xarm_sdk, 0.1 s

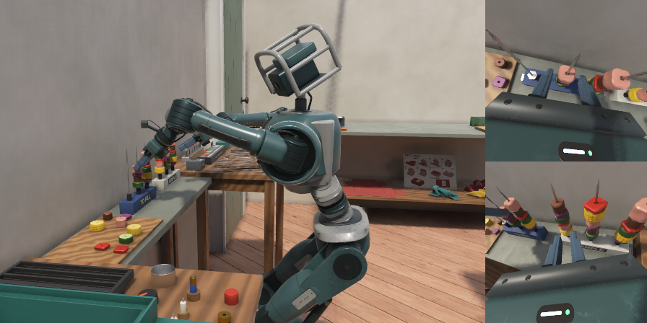R 528 -281 950, 79 35 -50, 41 -91 -1, 16. L 597 -13 929, 69 0 -73, 1 -100 0, 49. Base. Camera -26 1418 1264, 17 -96 -21, -99 -17 0
right.set_servo_cartesian([528.0, -281.1, 950.0, -179.2, -59.8, 23.3])
right.set_gripper_position(126)
left.set_servo_cartesian([597.3, -12.7, 929.5, 179.8, -43.3, 0.5])
left.set_gripper_position(377)
base.move(0.0, 0.0, 0.0)

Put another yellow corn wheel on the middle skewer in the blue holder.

right.set_servo_cartesian([527.8, -281.3, 950.2, -179.3, -59.8, 23.3])
left.set_servo_cartesian([563.3, -6.3, 932.6, 179.9, -43.3, 0.4])
base.move(-0.2, -0.1, 0.0)
